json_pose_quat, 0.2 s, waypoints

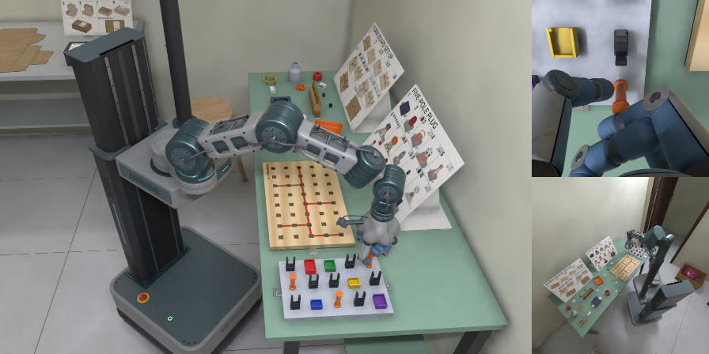R 697 96 67, 0 0 -100, 8 100 0, 25, tips 0 -22 158, -15 0 130, 0 22 158, 23 0 97. Base. Camera 934 -705 1042, -45 60 -66, 80 60 1
{"arm": {"position": [0.697, 0.096, 0.067], "rotation": [0.000, -0.039, -0.999, 0.001], "gripper": 0.025, "thumb": [0.000, -0.022, 0.158], "index": [-0.015, 0.000, 0.130], "middle": [0.000, 0.022, 0.158], "ring": [0.023, 0.000, 0.097]}, "base": [0.000, 0.000, 0.000]}

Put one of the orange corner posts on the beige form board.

{"arm": {"rotation": [0.000, -0.038, -0.999, 0.001], "gripper": 0.016, "thumb": [0.000, -0.014, 0.158], "index": [-0.017, 0.000, 0.127], "middle": [0.000, 0.016, 0.158], "ring": [0.023, 0.000, 0.099]}}
